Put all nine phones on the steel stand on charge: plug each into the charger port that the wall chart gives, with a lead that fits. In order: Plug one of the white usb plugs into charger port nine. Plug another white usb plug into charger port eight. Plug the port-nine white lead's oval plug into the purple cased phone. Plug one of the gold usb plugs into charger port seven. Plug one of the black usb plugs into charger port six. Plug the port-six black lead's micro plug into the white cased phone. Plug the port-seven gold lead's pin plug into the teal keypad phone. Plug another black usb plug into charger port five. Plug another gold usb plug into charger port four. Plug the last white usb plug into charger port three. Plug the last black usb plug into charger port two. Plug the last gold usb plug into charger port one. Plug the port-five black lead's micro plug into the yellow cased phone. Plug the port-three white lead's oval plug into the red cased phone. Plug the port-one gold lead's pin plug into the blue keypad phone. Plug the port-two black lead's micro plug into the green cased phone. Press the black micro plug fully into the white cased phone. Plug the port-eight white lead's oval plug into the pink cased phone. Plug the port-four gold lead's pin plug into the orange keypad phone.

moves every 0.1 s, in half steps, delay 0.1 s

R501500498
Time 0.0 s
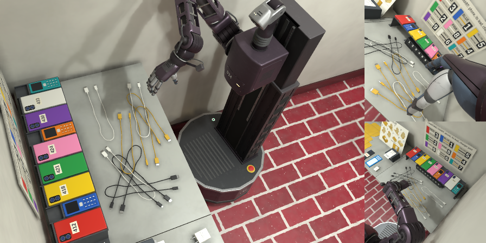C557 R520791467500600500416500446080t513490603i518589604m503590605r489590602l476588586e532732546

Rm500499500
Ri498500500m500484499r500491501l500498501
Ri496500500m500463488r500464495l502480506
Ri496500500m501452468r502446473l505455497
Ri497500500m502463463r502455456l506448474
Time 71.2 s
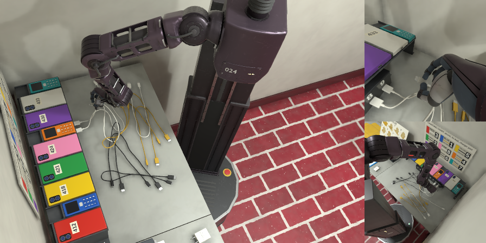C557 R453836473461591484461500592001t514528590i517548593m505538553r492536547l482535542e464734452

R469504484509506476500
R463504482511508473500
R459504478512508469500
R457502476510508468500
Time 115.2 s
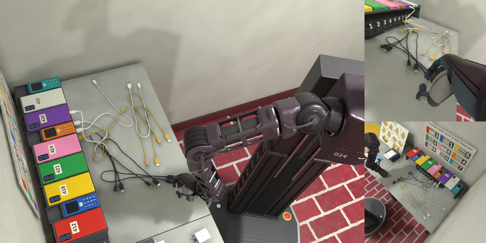C557 R536846391462591483459500591006t515526591i515553592m506536563r492534555l482533550e543746385

hold
hold
hold
hold
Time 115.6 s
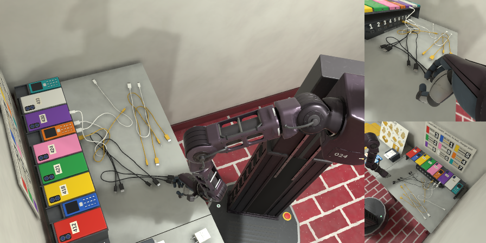C557 R537845390461591483459500591006t515526591i515553592m506536563r492534555l482533550e543746385

hold
R500476506
R493450516500498500500
R484432533500494500500
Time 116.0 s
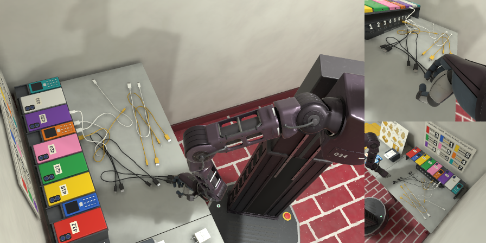C557 R537844391461591483459500591006t515526591i515553592m506536563r492534555l482533550e543745386

R475428552500490500500
R465444570500486500500
R461466580500484500500
R461486578500486500500
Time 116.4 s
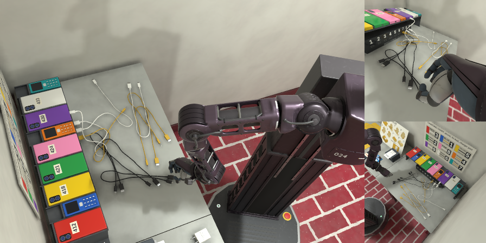C557 R531831401463591481453500588006t515526591i515553592m506536563r492534555l482533550e538731396

R466496568500488502500
R475498550500492502500
R484494535500496500500
R493494518500498500500
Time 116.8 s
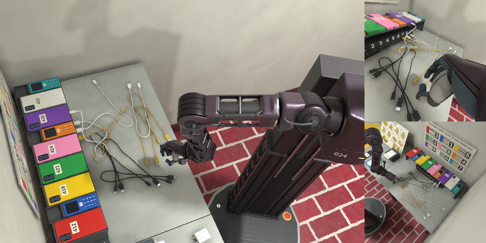C557 R524829415464591477446500584006t515526591i515553592m506536563r492534555l482533550e537728401

hold
R502498500
hold
hold
R502500498 B498499502
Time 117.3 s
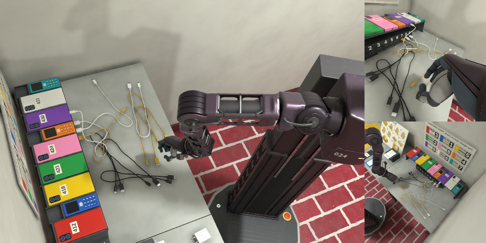C557 R523828417465591477445500584006t515526591i515553592m506536563r492534555l482533550e537727402

B493495506
B486489512
B478483519
B471478525
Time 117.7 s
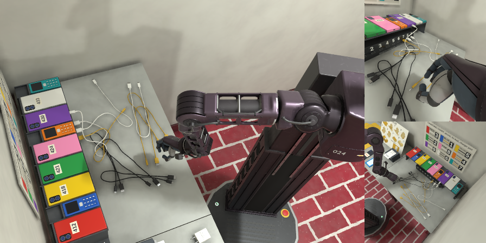C557 R520828418465591476443500582006t515526591i515553592m506536563r492534555l482533550e535727403

B465473530
B461469535
B456465540
B451461544
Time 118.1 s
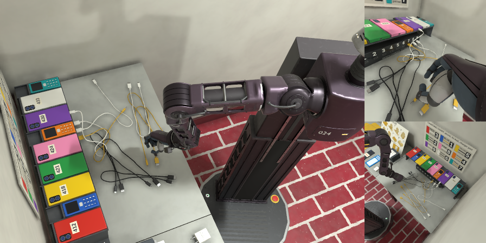C557 R509828422468591473435500576006t515526591i515553592m506536563r492534555l482533550e526727408

B449458546
B447457547
B447458547
B447458547
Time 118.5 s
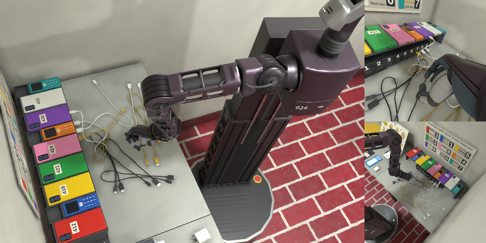C557 R492829426472591468425500566006t515526591i515553592m506536563r492534555l482533550e512727414

B448458547
B451460545
B453462542
B458467537
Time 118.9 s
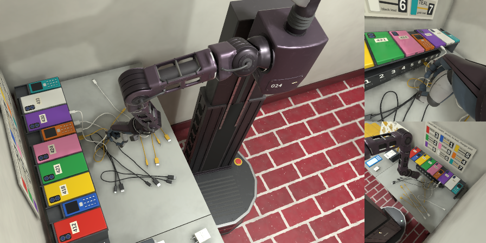C557 R475829426477591464417500555006t515526591i515553592m506536563r492534555l482533550e496727418

B462470533
B469475528
B475481522
B482487516
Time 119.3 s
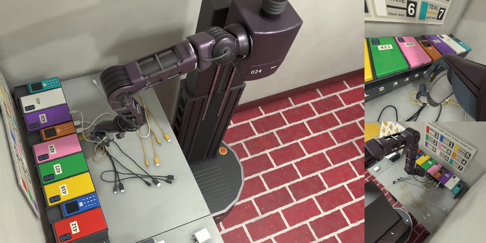C557 R464829426480591462412500547006t515526591i515553592m506536563r492534555l482533550e484727419

B490492509
hold
hold
hold
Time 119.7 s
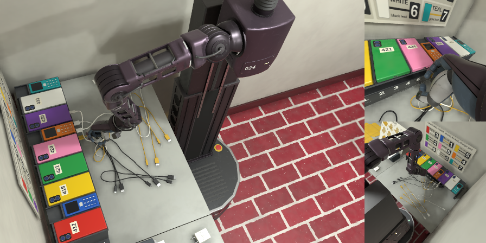C557 R461829425481591462411500545006t515526591i515553592m506536563r492534555l482533550e481727419

hold
hold
R509506494500492500500
R517510485500482500500
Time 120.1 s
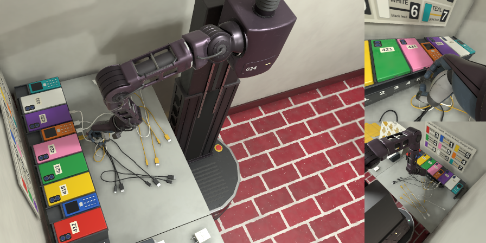C557 R461829425481591462411500545006t515526591i515553592m506536563r492534555l482533550e481727419

R526514479500474500500
R527516477500468500500
R528520476500464500500
R528520476500464500500
